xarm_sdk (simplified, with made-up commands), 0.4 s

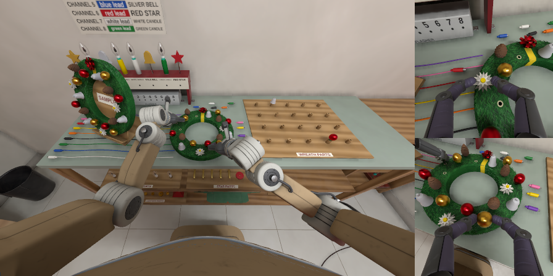R 456 -49 77, 67 22 -71, 30 -95 -1, 24, tips 0 -19 145, 0 21 146. L 619 161 63, 70 -8 -71, -12 -99 0, 28, tips 0 21 145, 0 -23 146. Base. Head 0 50. Camera 100 0 542, 64 0 -77, 0 -100 0
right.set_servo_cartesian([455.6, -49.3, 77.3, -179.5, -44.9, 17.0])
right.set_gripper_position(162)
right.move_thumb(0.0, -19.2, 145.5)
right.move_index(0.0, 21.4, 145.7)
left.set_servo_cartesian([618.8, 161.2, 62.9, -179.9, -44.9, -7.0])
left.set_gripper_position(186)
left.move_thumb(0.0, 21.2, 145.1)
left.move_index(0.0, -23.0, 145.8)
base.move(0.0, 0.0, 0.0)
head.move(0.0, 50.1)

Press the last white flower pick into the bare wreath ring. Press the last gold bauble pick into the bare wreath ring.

right.set_servo_cartesian([455.8, -49.6, 76.8, -179.6, -44.7, 17.0])
right.set_gripper_position(58)
right.move_thumb(0.0, 5.8, 133.5)
right.move_index(0.0, -14.6, 126.7)
left.set_servo_cartesian([619.1, 161.1, 62.7, -179.9, -44.9, -7.0])
left.set_gripper_position(85)
left.move_thumb(0.0, -11.0, 128.7)
left.move_index(0.0, 23.5, 117.4)
base.move(-0.1, 0.1, 0.0)
